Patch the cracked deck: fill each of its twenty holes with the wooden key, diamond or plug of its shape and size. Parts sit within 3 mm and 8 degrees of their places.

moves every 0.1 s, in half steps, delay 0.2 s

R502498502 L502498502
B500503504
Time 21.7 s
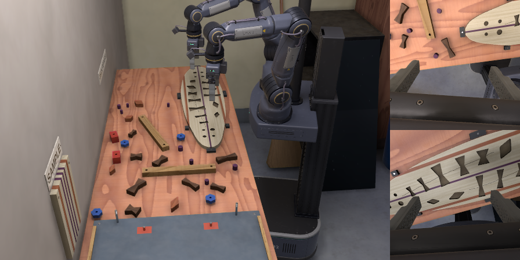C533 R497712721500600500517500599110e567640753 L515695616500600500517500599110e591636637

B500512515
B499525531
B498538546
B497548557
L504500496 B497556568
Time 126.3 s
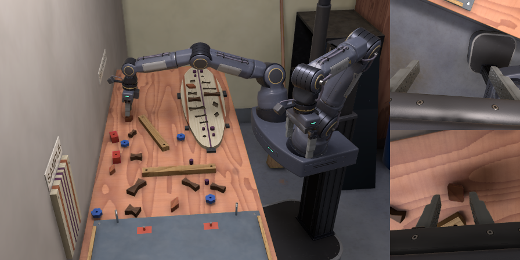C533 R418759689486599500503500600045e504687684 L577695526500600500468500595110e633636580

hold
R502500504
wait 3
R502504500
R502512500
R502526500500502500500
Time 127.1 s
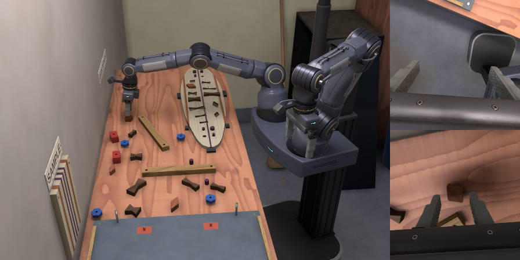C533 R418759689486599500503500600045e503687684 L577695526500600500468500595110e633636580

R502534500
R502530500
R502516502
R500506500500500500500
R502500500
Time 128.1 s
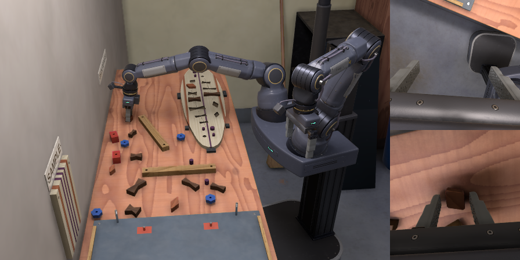C533 R418766689486599501504500600045e502691684 L577695526500600500468500595110e633636580

hold
hold
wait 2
R502492500
R504484502
R510468508
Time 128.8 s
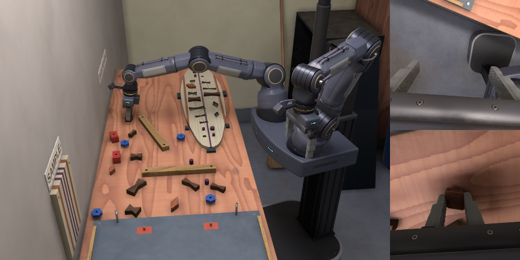C533 R418766689486599501504500600027e502690684 L577695526500600500468500595110e633636580

R518454520500498500500
R533446541500496500500
R551450561500494500500e534424513
R565462575500492500500
R571474585500492500500
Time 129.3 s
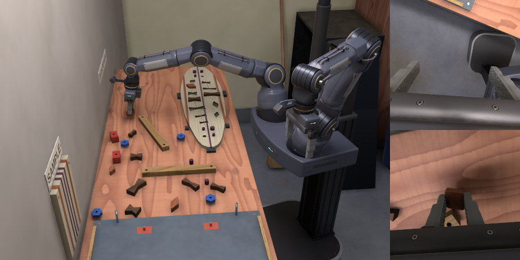C533 R422757695486599500502500600027e507678686 L577695525500600500468500595110e633636580

R575486591500492498500
R575494589500492498500
R577498591500492500500
R575498589500492500500
R575498591500492500500
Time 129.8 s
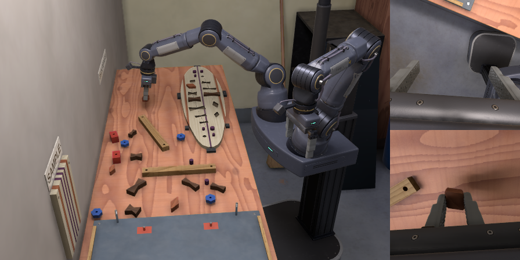C533 R439752714486599499495500600027e516664694 L577695526500600500468500595110e633636580

R573498589500492500500e531472542
R577498589502490500500
R575498587502490500500
R575500589500492498500
R575500591500492498500
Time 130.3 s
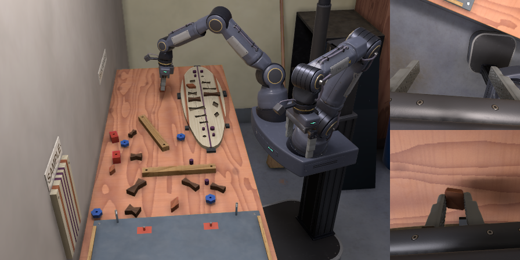C533 R459752740486599498486500599027e527653709 L577695526500600500468500595110e633636580

R575500589500492500500
R575498589500492500500
R577502589500492500500
R573506585500492500500
R567512579500492500500
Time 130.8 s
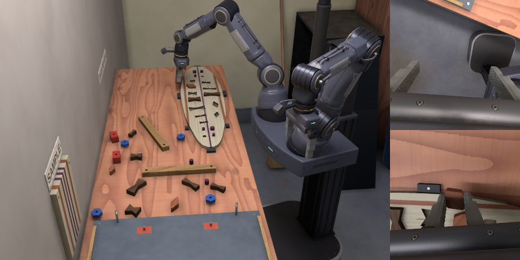C533 R478752763487599497479500598027e535651722 L577695526500600500468500595110e633636580

R557516567500494500500
R539522547502496500500
R526524530
R512520512
R506512504
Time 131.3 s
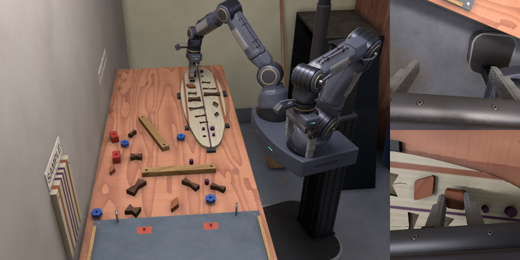C533 R492757780487599496474500596027e536654730 L577695526500600500468500595110e633636580

hold
hold
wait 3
R500498498
hold
hold
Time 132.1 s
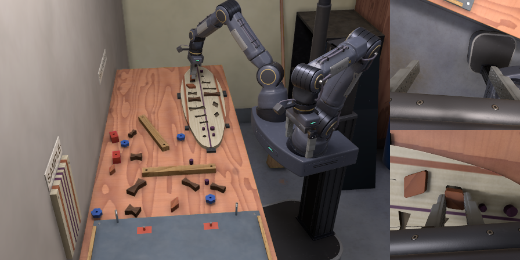C533 R493759781487599497474500596027e536655730 L577695526500600500468500595110e633636580

hold
R502504498498498500500e492506498
R502512498
R500516498
R502514500
R502514500
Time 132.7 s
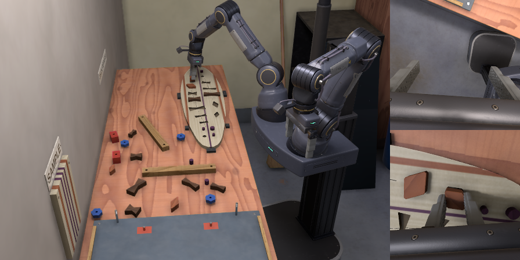C533 R492761781487599496473500596027e535656730 L577695526500600500468500595110e633636580

R500514498
R500512498
hold
hold
R500520498
R500528498
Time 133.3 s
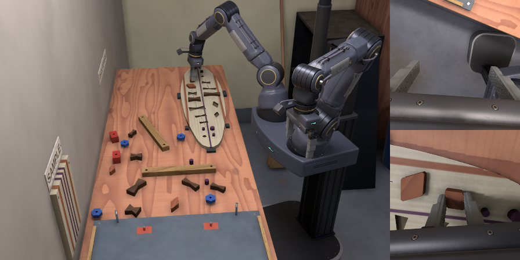C533 R492763781487599496473500596027e534657731 L577695525500600500468500595110e633636580

R500534498
R498540498
R498542496
R498544496
hold
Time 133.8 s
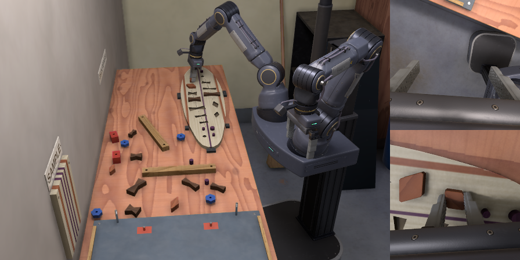C533 R493764781486599497473499596027e533658732 L578695525500600500468500595110e633636580

hold
R500520498
R502502498498500498510
R502498498498500498508
hold
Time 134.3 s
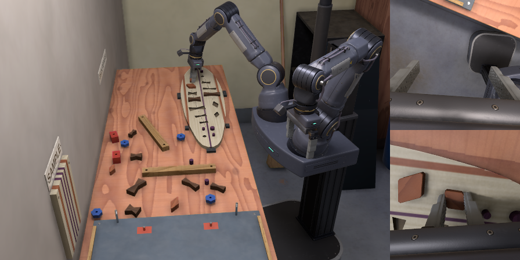C533 R492765781486599496473500596027e533658732 L577695526500600500468500595110e633636580

hold
hold
hold
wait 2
R502494500
R500488498
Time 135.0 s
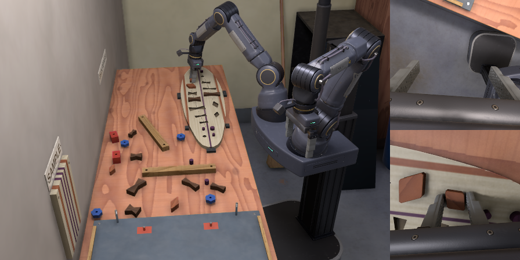C533 R492764781487599496473501596035e533658732 L577695526500600500468500595110e633636580

R498476490
R494466476500500500505
R487464452500502502500
R477468428
R469476410500504502500
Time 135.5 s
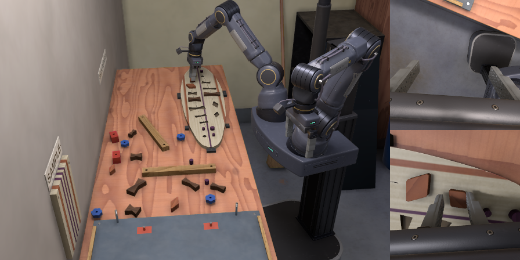C533 R491759777487599496473501596035e536653728 L577695526500600500468500595110e633636580

R468484399500504502500
R464492391500506502500
R464496391e501482450
R464498391500504502500
R466498393498504502500
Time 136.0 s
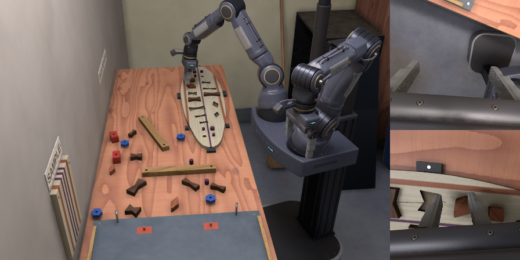C533 R483755753485599496477500597040e539647716 L577695526500600500468500595110e633636580

R466498393498506502500
R464498393
R464498393500504502500
R466500393500504502500
R466500395498506504500
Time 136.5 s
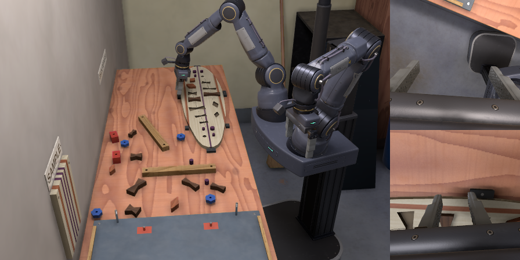C533 R473755725483599497481500598040e537645704 L577695526500600500468500595110e633636580

R466498395e485508436
R466498393500504502500e485512430
R464498393500504502500e485514432
R464500393498506502500
R466498395498504502500
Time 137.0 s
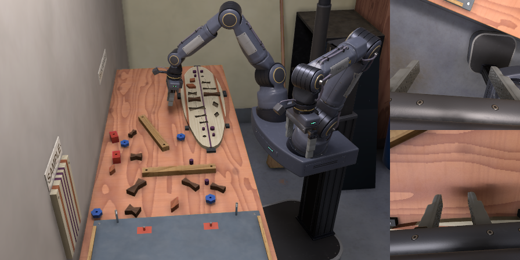C533 R464755697481598498485500599040e534647687 L577695526500600500468500595110e633636580

R466498393500504502500
R464498393500504504500
R464500393500504504500
R466500395498504502500
R466498395498506502500
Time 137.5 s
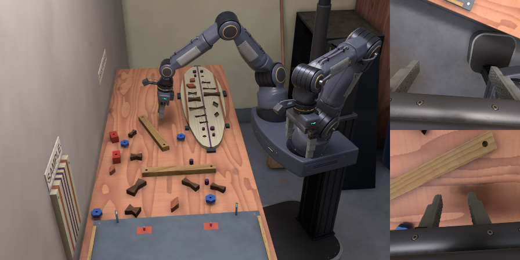C533 R454755669479598498490500599040e531654670 L577695525500600500468500595110e633636580

R464498393
R464498395500504502500
R464500395500504504500e487558440
R464500395500504504500e485566442
R466502395498504504500
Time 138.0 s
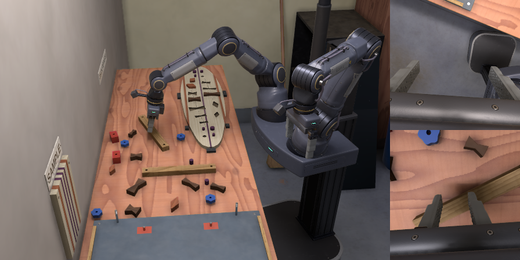C533 R445755642478598499494500600040e527666655 L577695525500600500468500595110e633636580

R465506403498506502500
R469508416
R479512438500502502500
R487512460
R492508478
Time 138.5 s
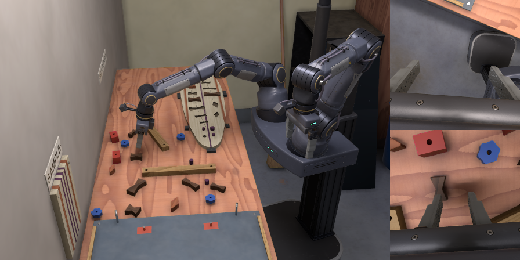C533 R437757617477597500498500600040e521685646 L577695525500600500468500595110e633636580

R496504494
R500502500
hold
hold
hold
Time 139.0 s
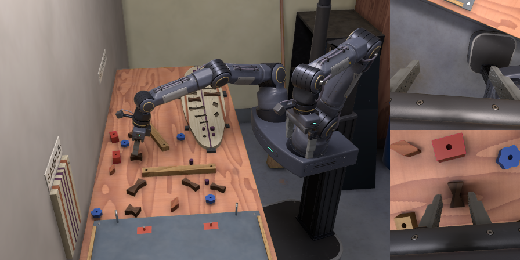C533 R435759612476597500498500600040e520689645 L577695525500600500468500595110e633636581

hold
hold
R502498506
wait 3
R500504502498502500500
R500512504
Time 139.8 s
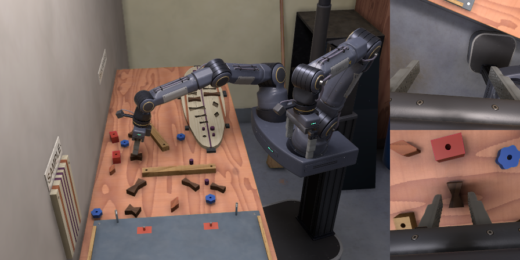C533 R435759613476597500498500600040e520689645 L577695525500600500468500595110e633636580

R500526504500502500500
R500534504500502500500
R502530502
R502518504
R502506502
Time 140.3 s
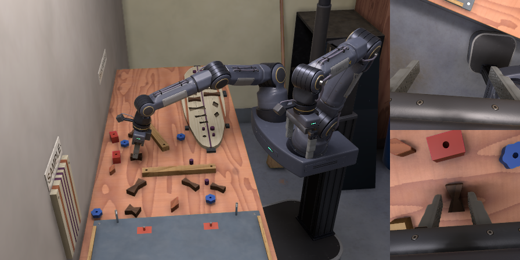C533 R435765613476597500500500600040e519691645 L577695525500600500468500595110e633636580

hold
R502498502500500500469
hold
hold
hold
hold
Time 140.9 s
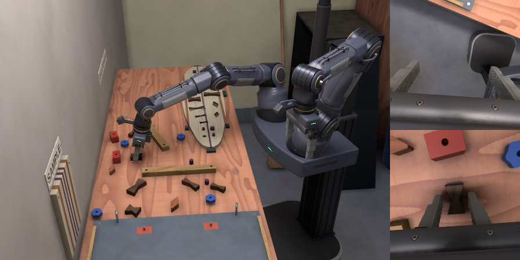C533 R435766613476597500500500600038e519692645 L577695525500600500468500595110e633636580

hold
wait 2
R502494504
R502486504
R506468512
R512454526
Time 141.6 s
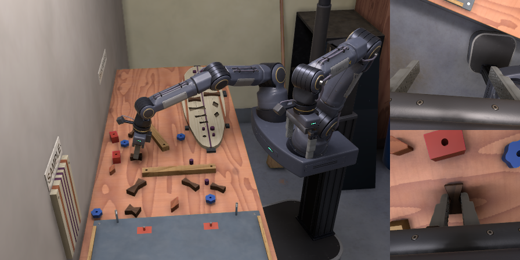C533 R435765613476597500500500600018e519691645 L577695525500600500468500595110e633636580

R523446550500502500500
R535450573
R545462591500502500500
R548476603500502500500e544414531
R550488607500504500500
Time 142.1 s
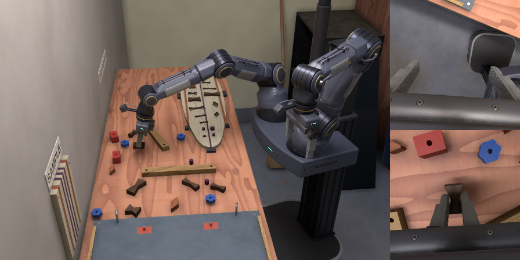C533 R440754624476597500501500600018e527672649 L577695525500600500468500595110e633636580

R552494609
R552498609
R550498609502502498500
R550498609502504498500
R552500607
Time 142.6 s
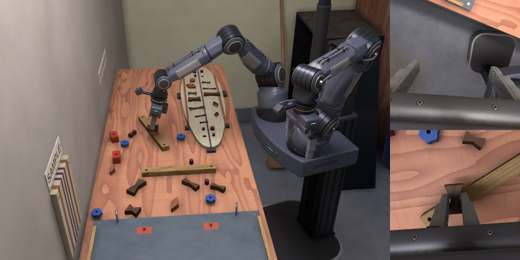C533 R453752651475597500502501600018e535655661 L577695525500600500468500595110e633636580

R550500607500504500500
R550500607
R550498605
R550498607500502500500
R550498607500504500500
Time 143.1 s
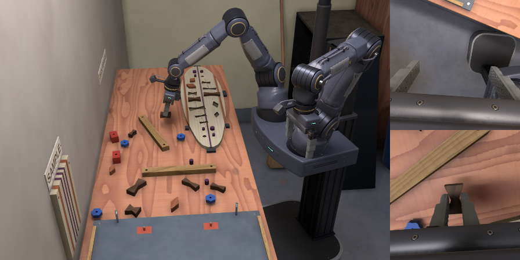C533 R465752678476597501505501600018e541644678 L577695525500600500468500595110e633636580

R552500609e523482560
R552500609502504500500e525484558
R550500605e525488562
R550498607e525488566
R550498607500504498500e527492564
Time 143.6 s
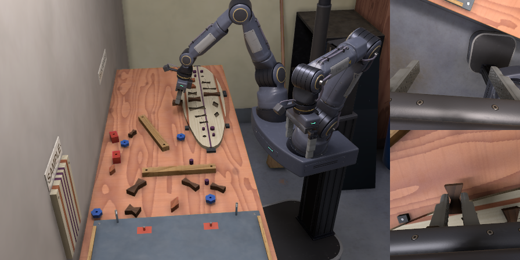C533 R478752706475597502508500600018e547639695 L577695525500600500468500595110e633636580

R550498605e527496560
R550500607e527498556
R552500607500502500500
R550500605500504500500
R550500607
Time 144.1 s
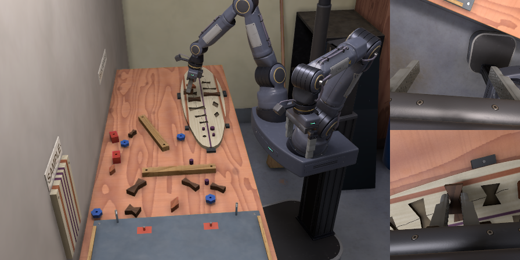C533 R491752733476597502510501600018e554638711 L577695526500600500468500595110e633636580

R550500605502504500500
R550502605
R550506603
R547512595500502500500
R541518583
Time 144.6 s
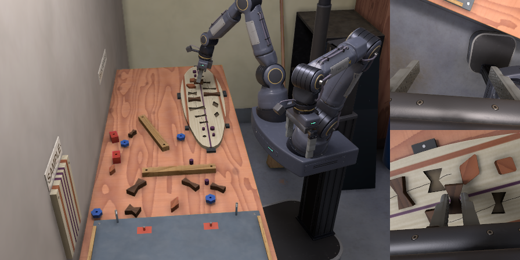C533 R503753760476597503513500599018e555640720 L577695526500600500468500595110e633636580

R527522556500502500500
R517524534
R508518514
R504510504
hold
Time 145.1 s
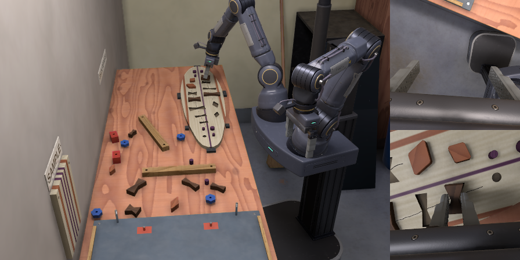C533 R511758776476597503514501599018e549645726 L577695526500600500468500595110e633636580

hold
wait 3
R500500498
hold
hold
hold
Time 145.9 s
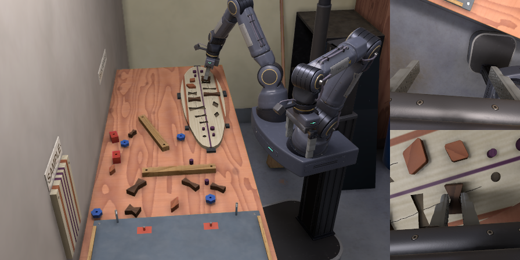C533 R510759776476597503514500599018e548645726 L577695526500600500468500595110e633636580

R502506498
R504512498500502500500
R504514500
R502512500
R500514500
R500514500
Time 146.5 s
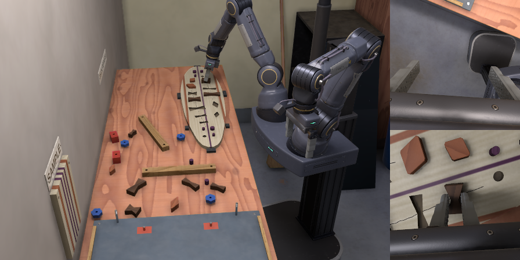C533 R511762776476597503515500599018e547646727 L577695526500600500468500595110e633636580

hold
R500504498
hold
hold
R500508498
R500514498
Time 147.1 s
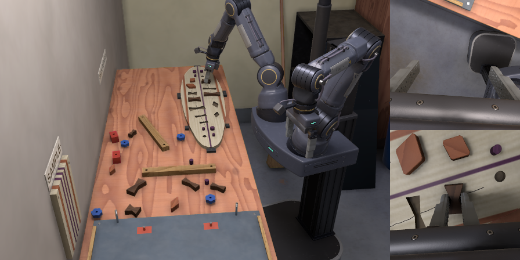C533 R511763776476597503515500599018e546647727 L577695526500600500468500595110e633636580

R500518498
R500518498
R500520498
hold
hold
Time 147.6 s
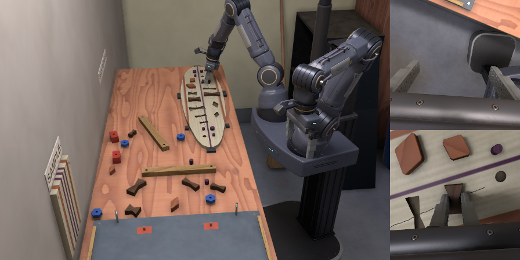C533 R511764776476597504515500599018e545648728 L577695525500600500468500595110e633636580

R500510498
R502502498500500498510
R502500498500500498508
hold
hold
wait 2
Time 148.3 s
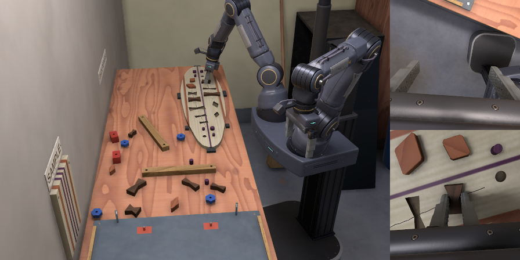C533 R511764776476597504515500599024e545647728 L577695526500600500468500595110e633636580

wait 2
R500494500
R500488498
R494476490
R486466480500502500528
R471464458e515478466
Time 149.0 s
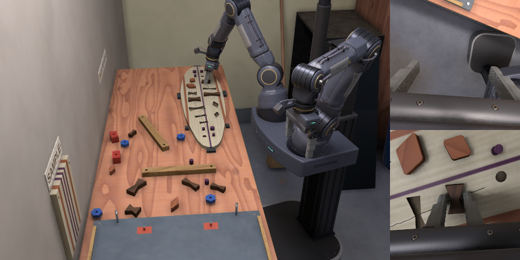C533 R511763775477597504515500599026e547646726 L577695526500600500468500595110e633636580

R457470437500504500500
R443480419500506498500
R437488411500508498500
R433494405498508498500
R433496405498508498500
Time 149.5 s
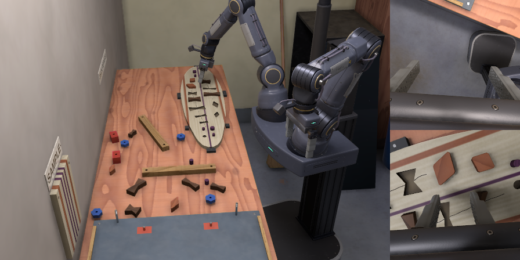C533 R502756763477597504518500598053e549642719 L577695526500600500468500595110e633636580

R435498409500506498500
R433498405500506498500e461510431
R433500405498506498500e459514425
R433498407498508498500e461518427
R433500407498508498500e465520429
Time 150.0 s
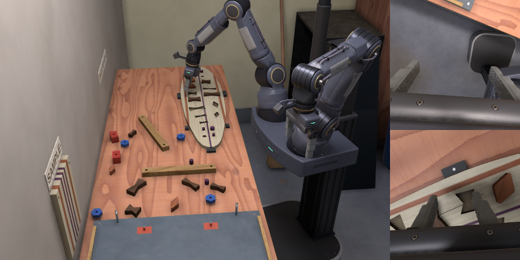C533 R483755736480598506524499597054e540643700 L577695526500600500468500595110e633636580

R433498405498508500500
R435500405498506500500
R433498405500506498500
R433500405500506498500
R431498405498508498500
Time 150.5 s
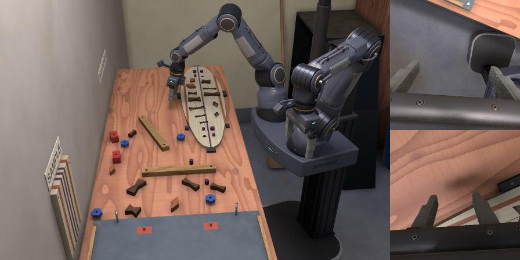C533 R466755712482598506531500595054e531650682 L577695526500600500468500595110e633636580

R435498411498508500500
R433498407498506500500
R435500407498506498500e469556448
R433500407498506498500
R433502407498506498500
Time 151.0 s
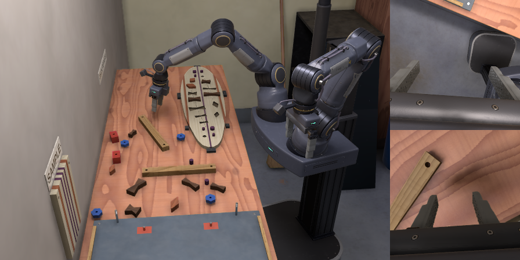C533 R448755687485599506537500593054e524661668 L577695525500600500468500595110e633636580

R435502409498508500500
R439506415498508500500
R443508421498506500500
R457512441
R473512462498502500500
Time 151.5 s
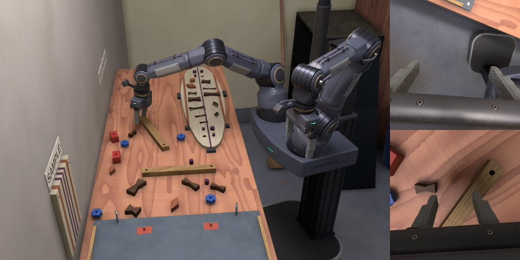C533 R431756664487599506543500590054e514680661 L577695525500600500468500595110e633636580

R486510480
R492506492
R498502500
hold
hold
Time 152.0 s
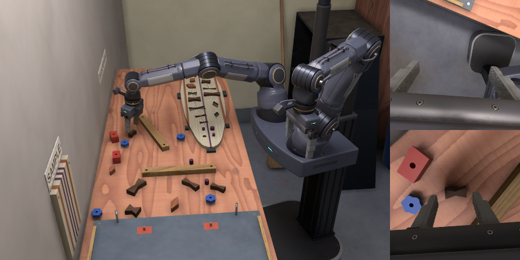C533 R426759656488599506544500590054e510688661 L577695525500600500468500595110e633636581

hold
hold
hold
R504498504
hold
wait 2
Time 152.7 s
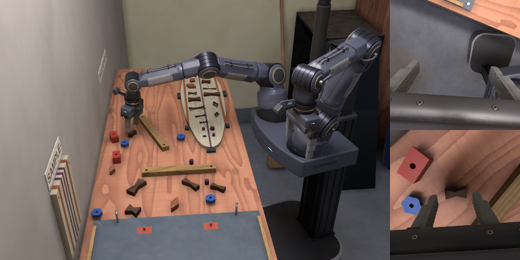C533 R426759656488599506544500590054e510687661 L577695525500600500468500595110e633636580

R500506502
R500514502502502500500
R500526504
R500534504
R502530504
R502518500
